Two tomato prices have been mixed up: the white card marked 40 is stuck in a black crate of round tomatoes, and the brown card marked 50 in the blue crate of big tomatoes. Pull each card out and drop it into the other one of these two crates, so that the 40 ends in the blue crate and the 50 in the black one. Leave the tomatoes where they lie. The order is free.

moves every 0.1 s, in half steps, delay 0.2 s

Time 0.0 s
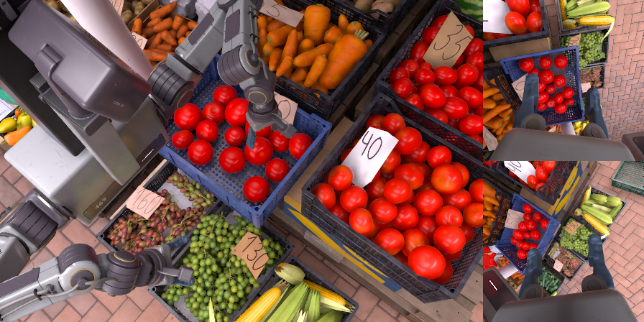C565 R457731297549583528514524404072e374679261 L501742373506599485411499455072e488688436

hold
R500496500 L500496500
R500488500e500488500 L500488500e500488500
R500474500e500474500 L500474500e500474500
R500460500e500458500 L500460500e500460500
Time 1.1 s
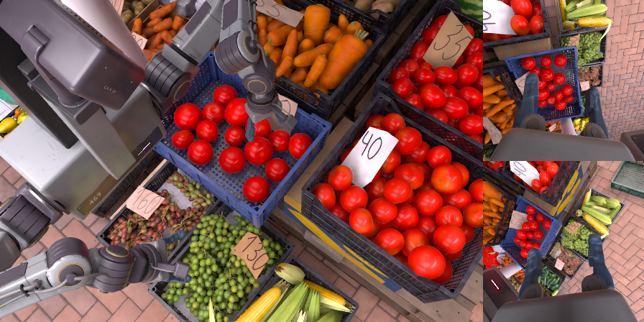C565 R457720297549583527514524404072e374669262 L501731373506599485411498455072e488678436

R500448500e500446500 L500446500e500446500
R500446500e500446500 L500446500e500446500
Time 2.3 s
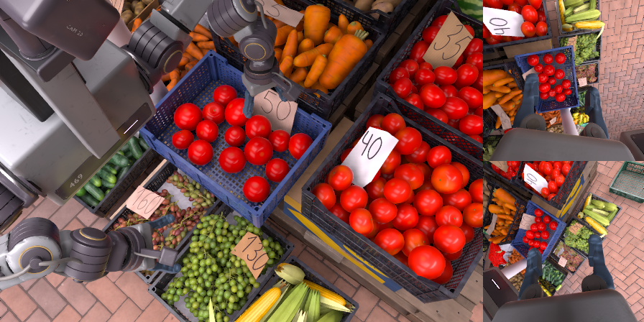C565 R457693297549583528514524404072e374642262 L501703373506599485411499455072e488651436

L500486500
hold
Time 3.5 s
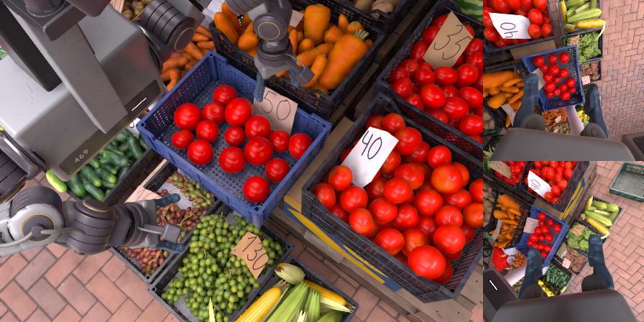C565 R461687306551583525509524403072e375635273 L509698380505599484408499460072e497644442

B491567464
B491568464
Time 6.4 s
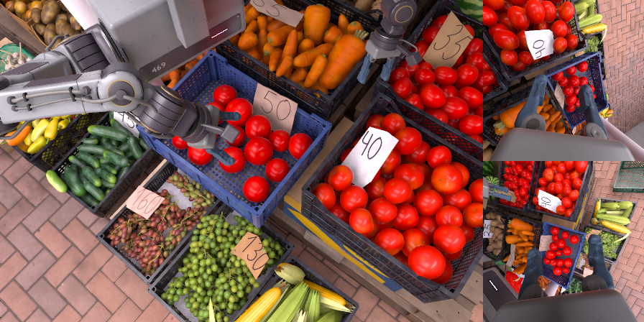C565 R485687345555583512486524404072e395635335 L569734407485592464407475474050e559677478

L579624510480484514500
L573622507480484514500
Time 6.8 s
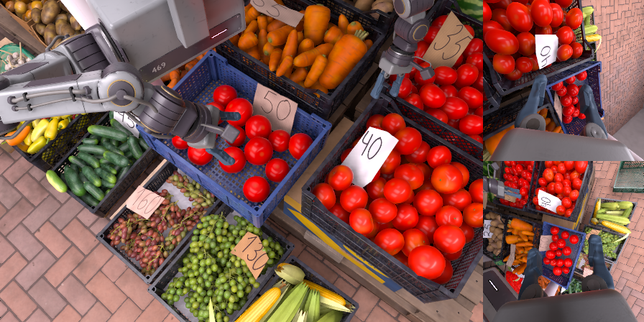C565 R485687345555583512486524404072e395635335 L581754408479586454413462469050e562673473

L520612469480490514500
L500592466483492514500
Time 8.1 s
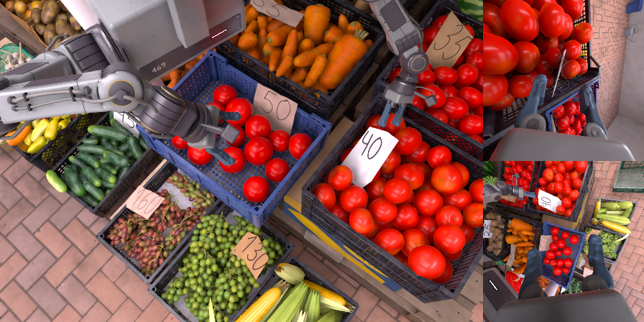C565 R485687345555583512486524404072e395635335 L589783402474574438422446468050e564694452

L485544462500500500460
L484548460500498500460
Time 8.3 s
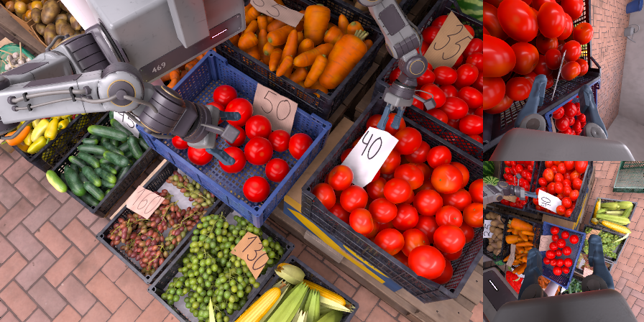C565 R485687345555583512486524404072e395635335 L589785400474574438422446468050e563696451

L485540467500498500460
L489530477500498500461
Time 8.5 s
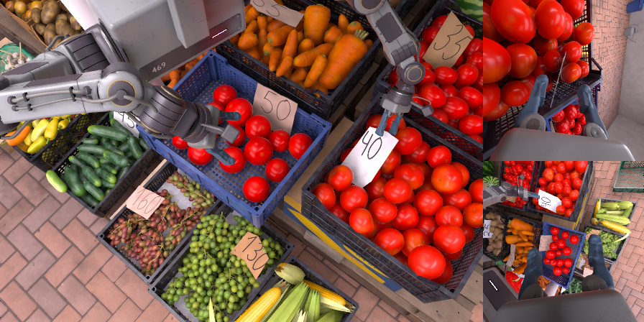C565 R485687345555583512486524404072e395635335 L587788397473574438422446469043e562700448

L493518487
hold
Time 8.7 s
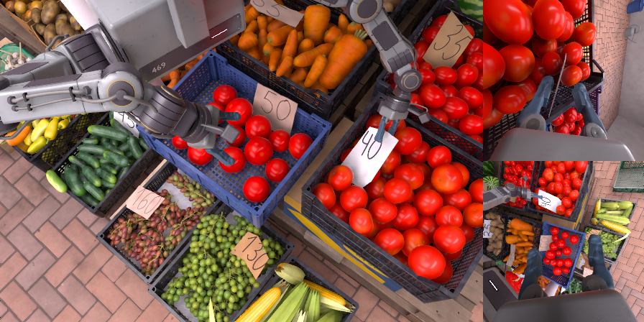C565 R485687345555583512486524404072e395635335 L586792394474574438422446468026e560704445

hold
hold
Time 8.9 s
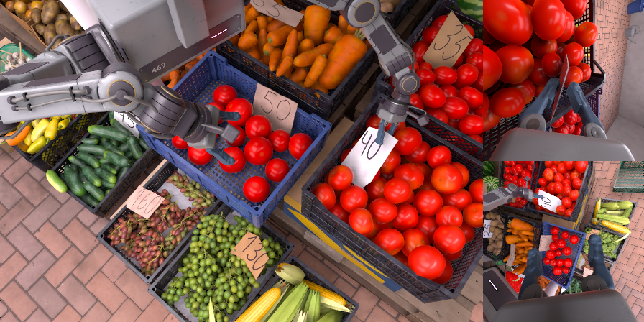C565 R485687345555583512486524404072e395635335 L585793393474574438422446468008e559706444

hold
hold
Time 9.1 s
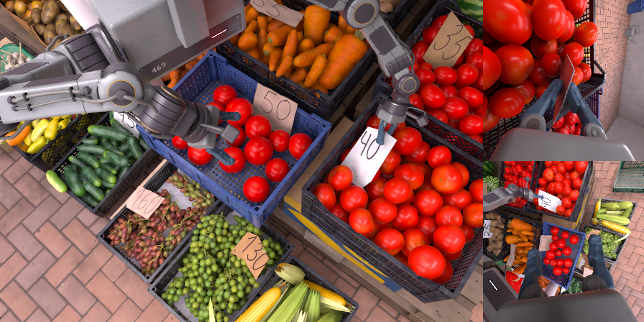C565 R485687345555583512486524404072e395635335 L585793393474574438422446468002e559707444

L506488506
L513474513
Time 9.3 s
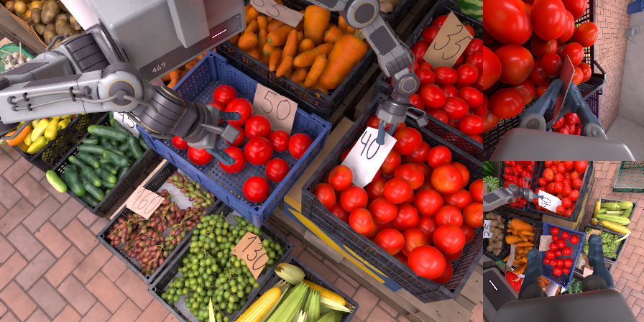C565 R485687345555583512486524404072e395635335 L585793393474574438422446468002e559707444

L524448524
L531426532
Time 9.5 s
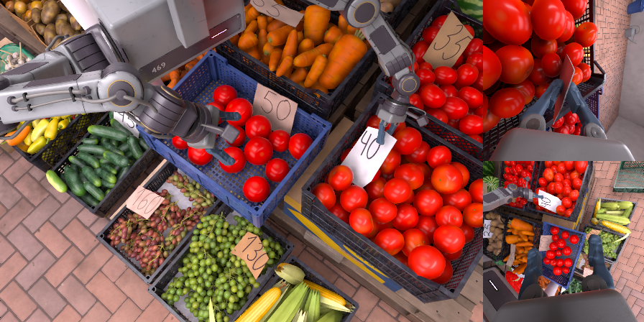C565 R485687345555583512486524404072e395635335 L586793393474574438422446468002e559707444

L525400529503500500500
L511384520504498501500
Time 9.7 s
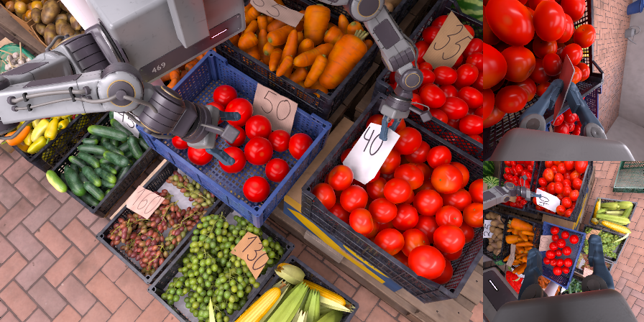C565 R485687345555583512486524404072e395635335 L588789395474574438422446468002e561703446

L483374503508494503500
Re500500500 L455376491511492503500e505376565
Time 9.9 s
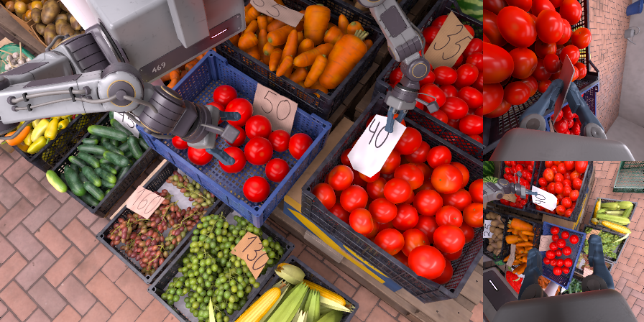C565 R485687345555583512486524404072e395635335 L590780398475575438422447467002e564696449

L421390485513492504500
L394410486514492503500
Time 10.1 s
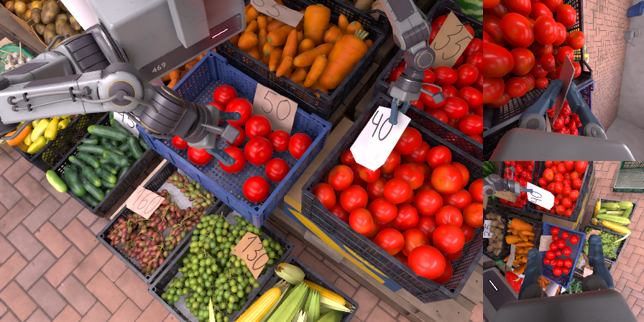C565 R485687345555583512486524404072e395635335 L589770398476576439423447464002e566685454

L371442491513494502500
L359470495513494502500
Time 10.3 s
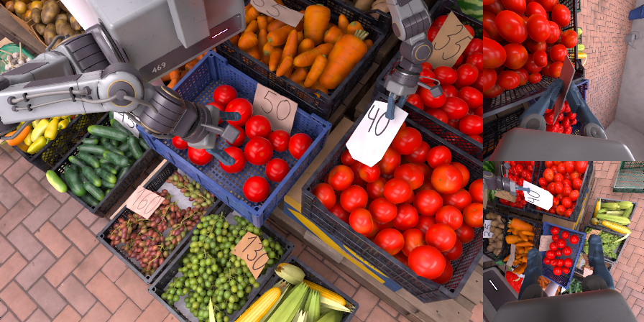C565 R485687345555583512486524404072e395635335 L583761396478578441424448460002e566675460

L353492498510496502500
L351504502510496502500
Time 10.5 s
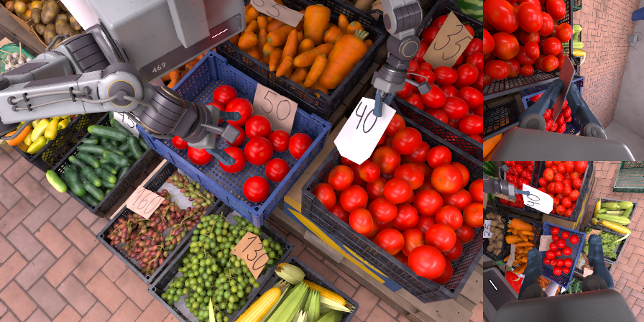C565 R485687345555583512486524404072e395635335 L573756396479580444426450456002e564672467

L353510504510494502500
L354516505510494502500
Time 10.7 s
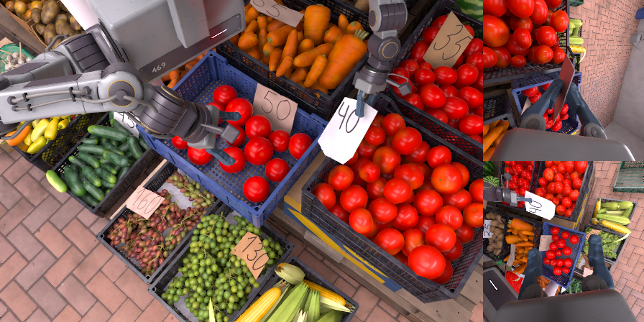C565 R485687345555583512486524404072e395635335 L561756396480581446426451453002e562673472

L357526508507494502500
L363540511507494502500
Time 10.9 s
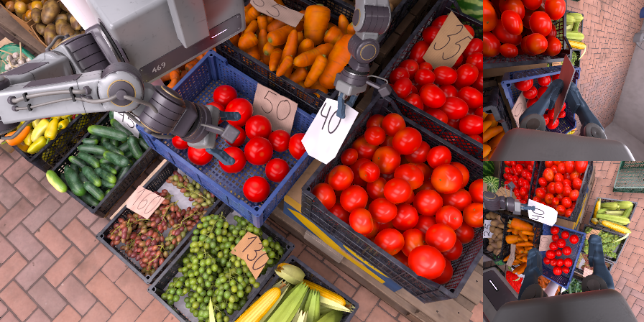C565 R485687345555583512486524404072e395635335 L549757396481583448427452451002e562675473

L370558515507494502500
L377574520507494502500
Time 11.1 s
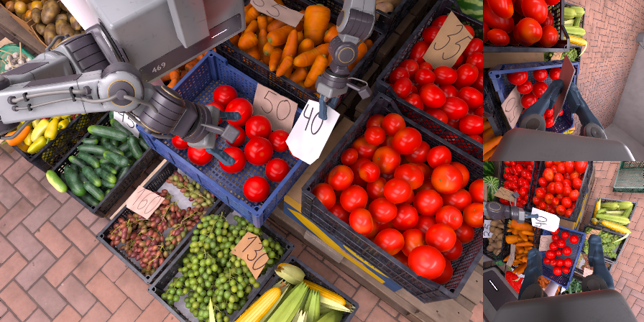C565 R485687345555583512486524404072e395635335 L537759396482584449428453449002e563673469

L381584521506496503500
L384592524506496503500
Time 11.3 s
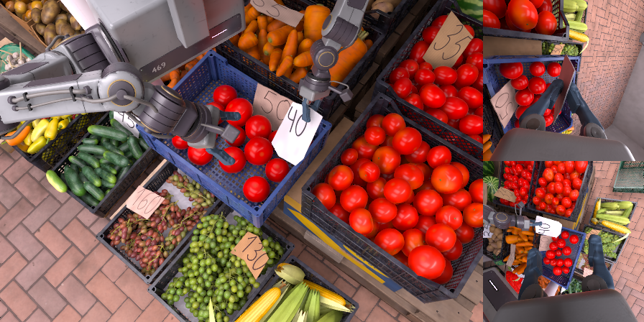C565 R485687345555583512486524404072e395635335 L527764398483585451429455446002e566673460

L385594525506496503500
L385596525504496501500
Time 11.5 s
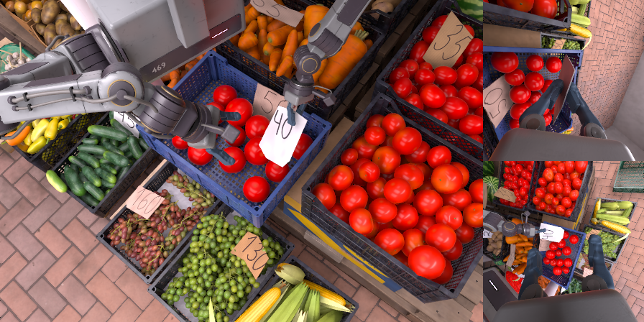C565 R485687345555583512486523404072e395635335 L518771399483586452430455445002e567679450

L387596524504496501500
L391596520504496501500
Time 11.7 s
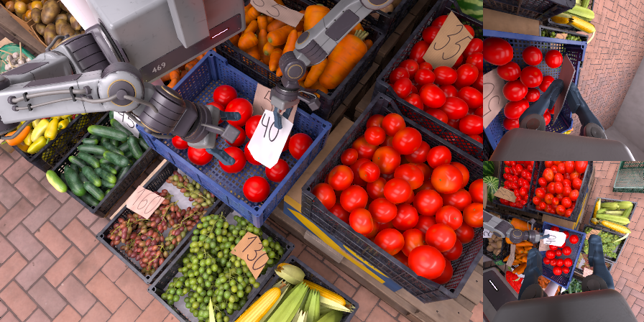C565 R485687345555583512486524404072e395635335 L509779401483587454431456443002e565689442

L399600511504496501500
L408602503
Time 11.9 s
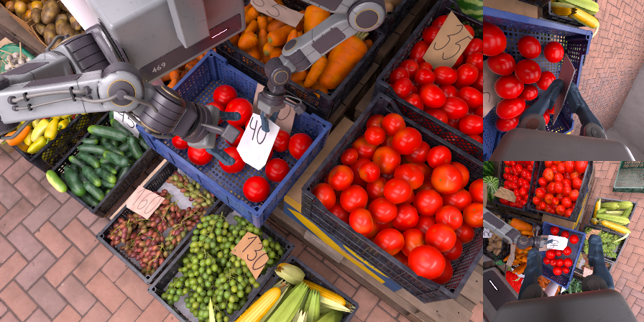C565 R485687345555583512486524404072e395635335 L500787403483587454431457442002e561700436

L422602492503498500500
L438596485
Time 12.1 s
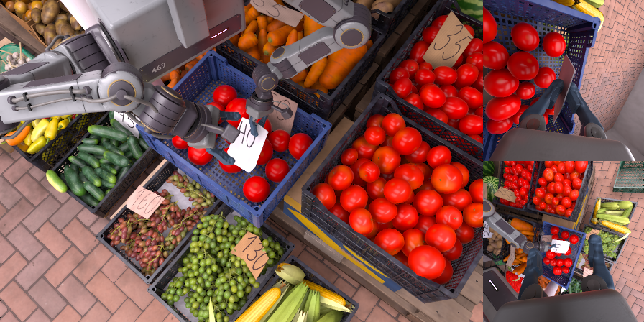C565 R485687345555583512486524404072e395635335 L492795404484588455432457440002e555710432

L456578481
L473556484
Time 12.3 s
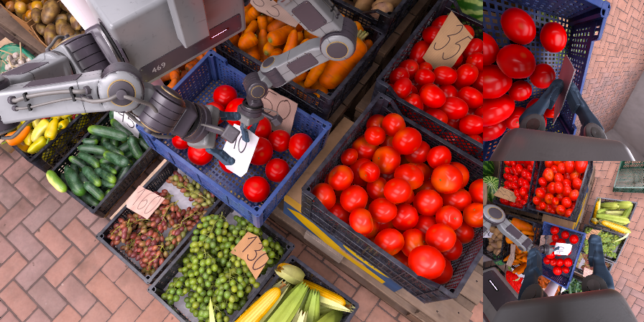C565 R485687345555583512486524404072e395635335 L485804403484588456433457440002e547719429

L487532490
hold
